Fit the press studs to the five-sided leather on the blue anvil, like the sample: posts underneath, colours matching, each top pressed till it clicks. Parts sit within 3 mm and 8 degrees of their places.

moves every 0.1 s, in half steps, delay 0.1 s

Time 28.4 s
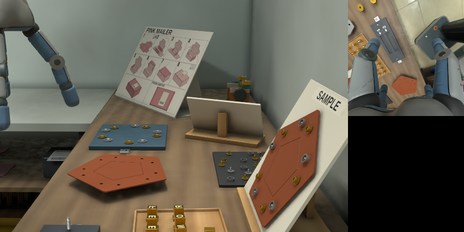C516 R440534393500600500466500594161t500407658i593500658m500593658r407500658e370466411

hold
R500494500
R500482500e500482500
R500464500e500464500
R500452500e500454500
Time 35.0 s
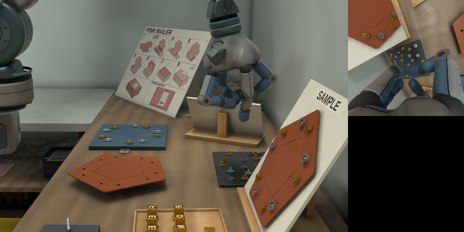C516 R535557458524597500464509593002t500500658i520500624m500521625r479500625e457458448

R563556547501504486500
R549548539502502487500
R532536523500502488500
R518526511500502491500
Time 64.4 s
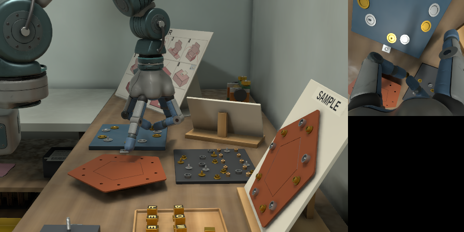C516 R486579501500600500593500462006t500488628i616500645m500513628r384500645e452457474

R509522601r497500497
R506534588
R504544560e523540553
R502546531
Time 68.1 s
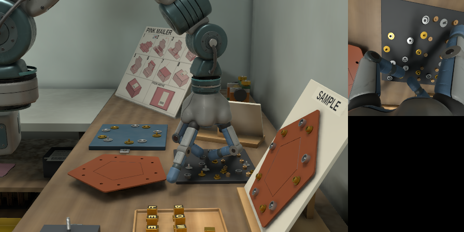C516 R516586465502600502581500441013t500484628i624500638m500516628r376500638e468466453

hold
hold
R500512500
R500524500
R500530500
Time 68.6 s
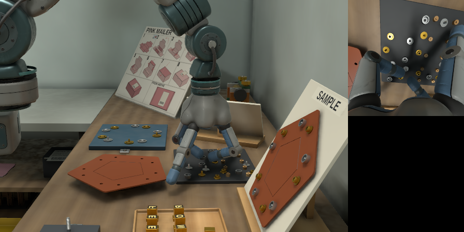C516 R516587465502600502581500441013t500484628i624500638m500516628r376500638e469468454

R498530501
R498522501
R500514500i501500499
hold
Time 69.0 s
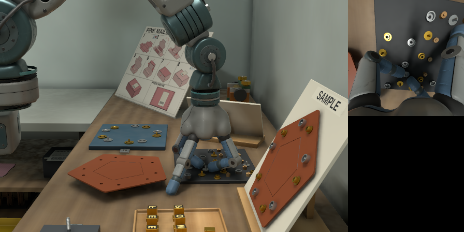C516 R516592465502600502581499441013t500484628i625500637m500516628r375500637e471470454

hold
hold
Rt500505500i498500502m500495500
hold
Rt500505500m500495500
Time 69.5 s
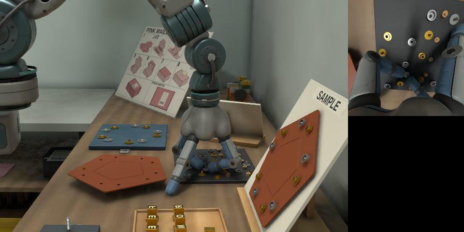C516 R516592465502600502581499441009t500486628i626500636m500514628r374500636e471470454

Rt500503500
Rt500501498i497500503m500498497r503500503
Ri495500505r506500505
Ri493500506r507500507
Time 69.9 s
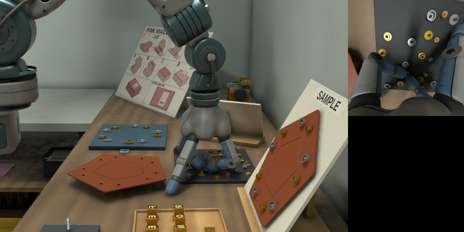C516 R516592465503600502581499441006t500488628i626500637m500513628r374500636e471470454

Ri493500507r507500506
hold
hold
R500498500
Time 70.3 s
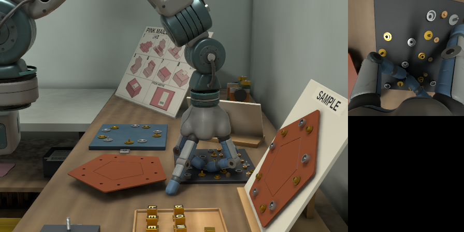C516 R516592465503600502581499441006t500488627i625500637m500513627r374500636e471470454

R498482501i493500506m500498499r507500507
R495458503499502503500r507500506
R488436507
R463428521500504500500t500501500i497500502
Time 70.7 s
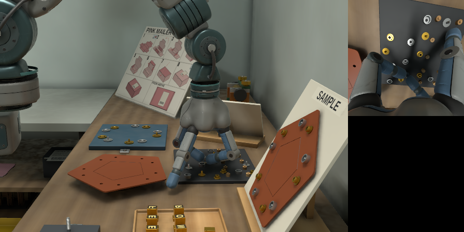C516 R515584466502600502581500441006t500488627i618500643m500513628r382500643e466465454

R437438535500504500500i497500502r503500502
R418460546498504501500r503500502
R410484553499506503500
R408500557499506503500
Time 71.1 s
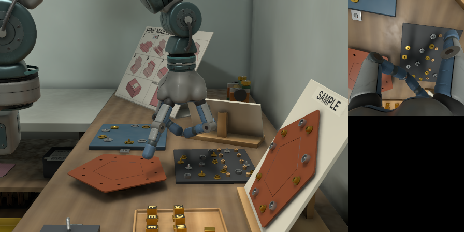C516 R499575475502600502578499438006t500488628i615500645m500513628r385500645e453455456

R407508559499506503500
R413510565i501500500e468490529
R422512574499504503500e477496536
R445510586499506503500
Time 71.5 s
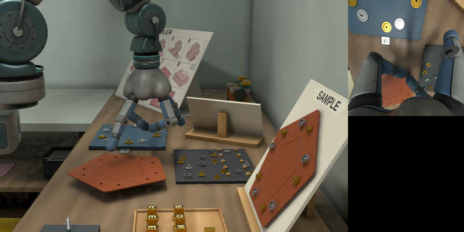C516 R483576487501600501576500435006t500488628i616500645m500513628r385500645e447453461

R470514597t500501499i501500499r499500500
R495528597500504500500i503500497
R508542583500506500500
R510552554501506502500r499500499
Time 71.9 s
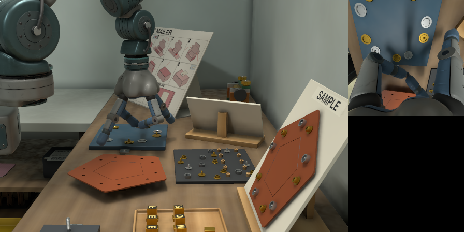C516 R478582508501600500573499432006t500488628i618500644m500513628r384500645e450456479

R506552527501504502500r497500497
R501538506500504500500
R501520502
hold
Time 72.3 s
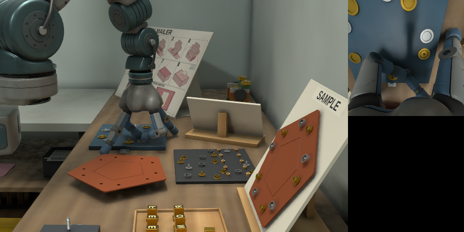C516 R478590512500600499571500430006t500488628i619500643m500513628r382500643e455461486

hold
R499500498
hold
Rm500499499
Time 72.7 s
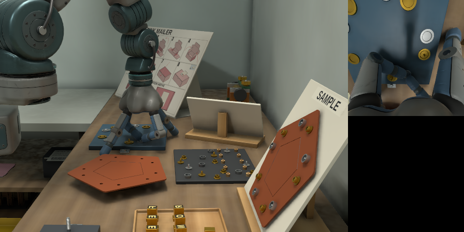C516 R478591512500600500571500430006t500488628i619500643m500513628r381500643e455462487

Rt500500499
Rt500499500m500501500
Rt500496500m500504500
hold
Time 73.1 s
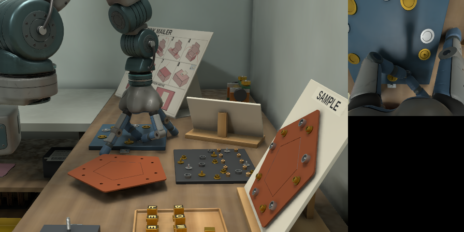C516 R478591512500600500571500430008t500486628i619500643m500513628r381500643e455462487

Ri502500498m500503500r498500498
R500498500i504500497r497500497
R500488500i504500496r496500496
R501474497
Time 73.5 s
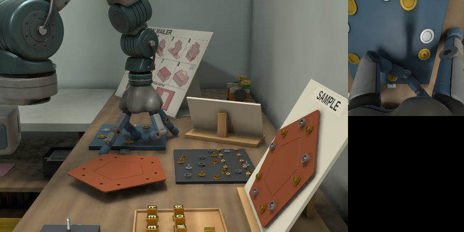C516 R479590512500600500571500430014t500484628i622500640m500516628r379500640e455461486

R501456493500496500500i502500498
R501440486500492500500r498500499
R502428467500488500500i501500499
R505428447500484500500
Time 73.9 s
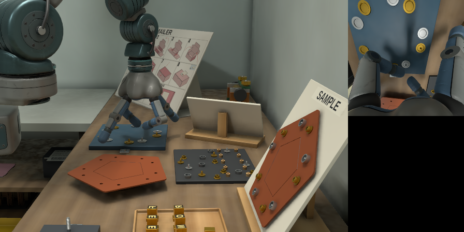C516 R479578508501600500575500434014t500484628i623500639m500516628r376500638e448455477

R517444428500482500500
R532466418500482500500
R547492416500482500500
R558510419500482500500
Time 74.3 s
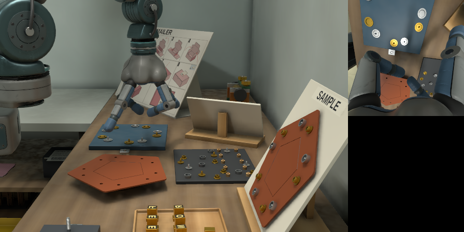C516 R485570492501600501583500444014t500484628i624500638m500516628r376500638e444451463

R565522424500482500500
R567528428500482500500e547526469
R565534431502482499500
R559540434502482499500
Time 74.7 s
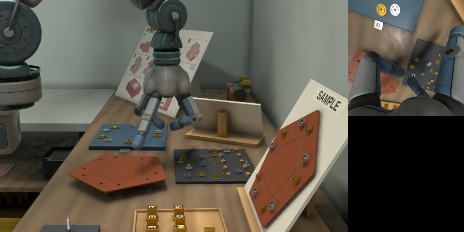C516 R497574478500600502589501455014t500484628i624500638m500516628r376500638e451455458

R549544449501482497500
R537542463501482497500
R520534479501484497500
R507524492499490498500
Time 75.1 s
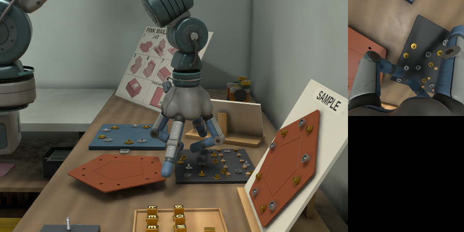C516 R507584468501600503595500468014t500484628i624500638m500516628r376500638e462463453

R500514500499494498500
R499504503500498500500
hold
hold
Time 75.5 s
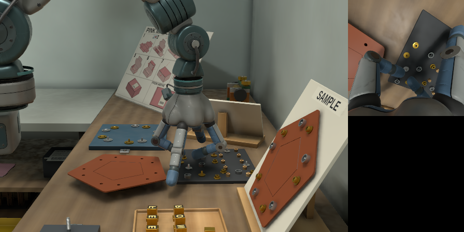C516 R507586468501600503596500471014t500484628i624500638m500516628r376500638e463464454

R500512500
R500524500
R502530499
R500530500
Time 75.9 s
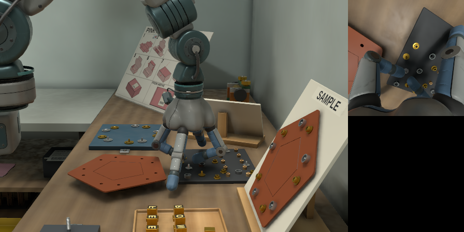C516 R507590468501600503596500471014t500484628i624500638m500516628r376500638e466466454

R500522500
R500514500r499500499
hold
hold
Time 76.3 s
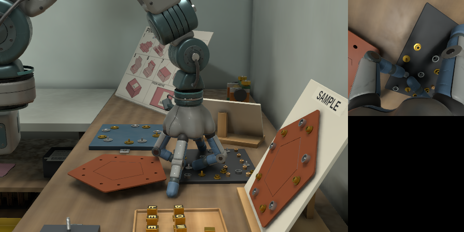C516 R507592468501600503596500471014t500484628i626500637m500516628r374500636e467467455

hold
Rt500505500m500495500r503500503
hold
Rt500505500m500495500
Rt500505500m500495500
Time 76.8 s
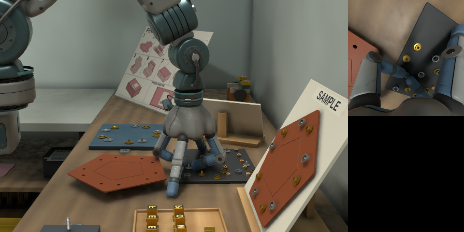C516 R507592468501600504596500471007t500488628i626500637m500513628r373500635e467467454

Rt500501498m500498498
Ri496500504m500498497r506500506
Rt500501497i494500505r507500507
Ri493500507
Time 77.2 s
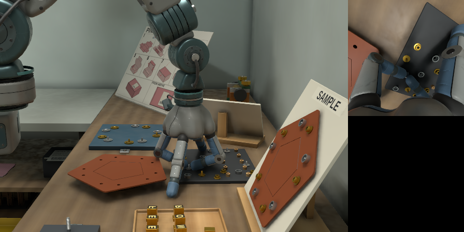C516 R507592468501600503596500471006t500488628i626500637m500513628r373500635e467467454

hold
hold
R498496501
R497482502t500501499i493500507r507500507
R488462511r507500506
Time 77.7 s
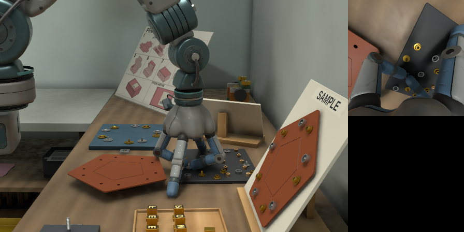C516 R507591468501600503596500471006t500488627i622500640m500513628r377500639e466466454

R478446526t500501500
R461448552500502500500m500498499
R442462572498504501500r503500502
R433476584t500501499i501500499r503500502
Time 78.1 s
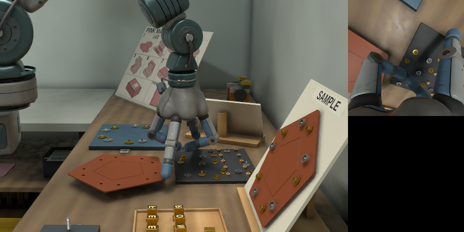C516 R502582473501600503595500470006t500488628i618500643m500513628r382500643e459460456

R430486588498502501500
R429496586e469490543
R429500586501502502500
R429500586501502502500
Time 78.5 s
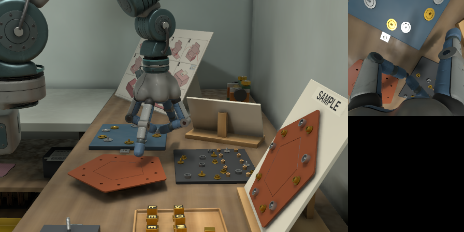C516 R486579494501600502595499468006t500488628i619500643m500513628r385500645e450455468

R428500589498502501500
R428500589498502501500
R430500588
R431506585501504502500
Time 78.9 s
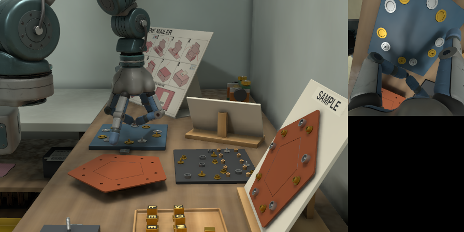C516 R471579512501600501594499466006t500488628i619500643m500513628r385500645e445454480

R431512585
R432522582500502500500
R438532574500502500500
R458542551e493528561
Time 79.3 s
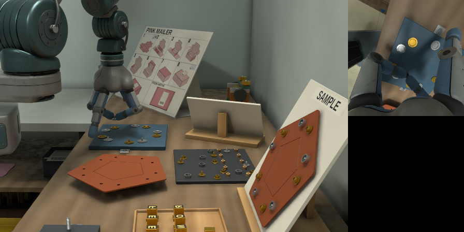C516 R456582530501600500593499464006t500488628i619500643m500513628r385500645e441457496

R477546529501502502500
R492534511501502502500
R497520504
R500508500500500500500
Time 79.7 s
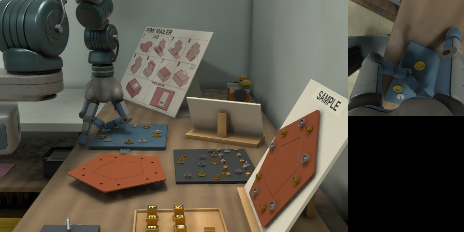C516 R452590536500600500593500463006t500488628i619500643m500513628r385500645e441461503

hold
hold
Rm500499499
Rt500500499m500500499
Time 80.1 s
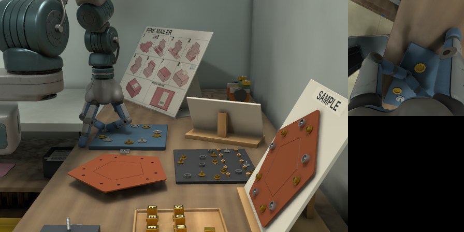C516 R452591536500600500593500463006t500488628i619500643m500513628r384500645e441462504

Rt500498500m500502500
Rt500496500m500504500
hold
hold
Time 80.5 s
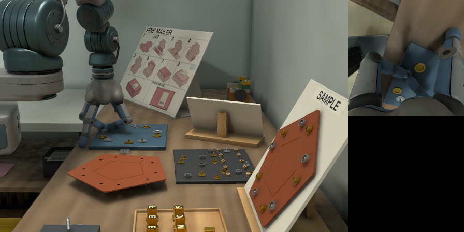C516 R452591536500600500593500463011t500485628i619500643m500515628r384500645e441462504

R500494500m500501500
R500482500
R507468492r499500499
R518456479500498500500i503500498r495500496
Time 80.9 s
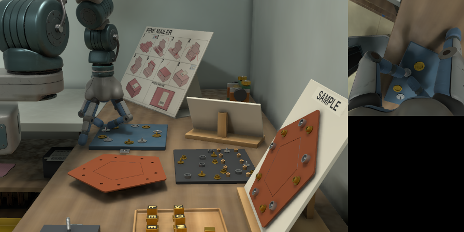C516 R452587535500600500593500463014t500484628i619500643m500517628r385500645e441459500

R536456459500496500500i504500497r493500495
R552466438500492500500i504500496
R566478426500492500500r496500496
R569486420498492501500i502500498
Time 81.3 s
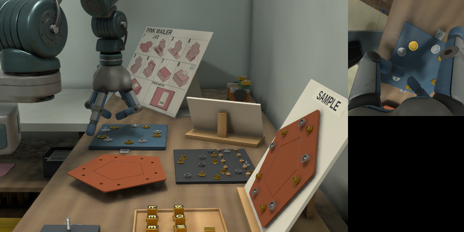C516 R462579523500600500594500467014t500484628i623500639m500517628r378500640e443455487

R569494420498492501500
R569498422500490500500r499500499
R569500422499492498500
R569500420499492498500
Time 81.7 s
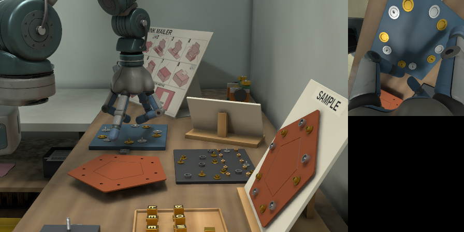C516 R477579507500600500596500474014t500484628i624500638m500517628r377500639e448455475

R569500420499492498500
R569500420500492500500
R568504420500492500500
R569508422499492498500
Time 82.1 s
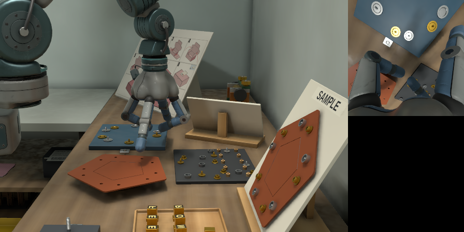C516 R492579489500600501598501480014t500484628i624500638m500517628r376500639e454457466

R564514430499492498500e532522463
R552520441499492498500e532526471
R533524461500492500500
R517524481500494500500
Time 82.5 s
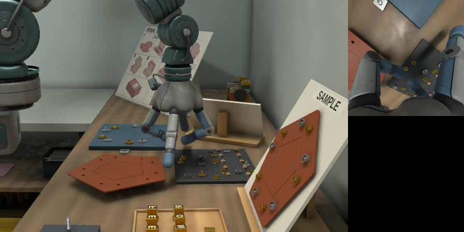C516 R502583477500600501599500486014t500484628i624500638m500517628r376500639e461461460

R506518494499496498500
R502508499499498498500
hold
hold
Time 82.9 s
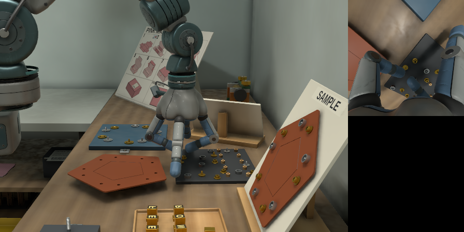C516 R503585476500600500599500488014t500484628i624500638m500517628r376500639e462463460

hold
R497510499
R497522499
R500530500
R500530500
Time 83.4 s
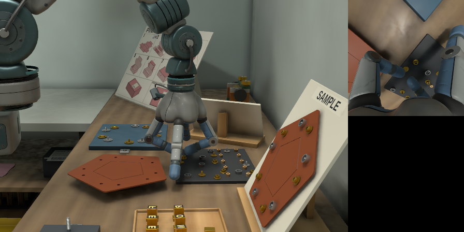C516 R503588476500600500599500488014t500484628i624500638m500517628r376500639e464465461

R500522500
R500514500
hold
Ri501500499r499500499
